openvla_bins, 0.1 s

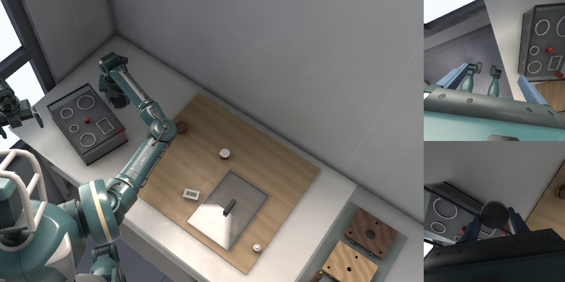R -344 -152 1765, -3 51 86, 100 9 -2, 58. L -627 -39 1579, -3 51 86, 93 -30 21, 110. Base. Camera 2386, 3 -51 -86

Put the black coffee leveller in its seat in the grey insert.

109 123 128 127 129 130 124 128 128 128 128 128 128 255 128 128 128
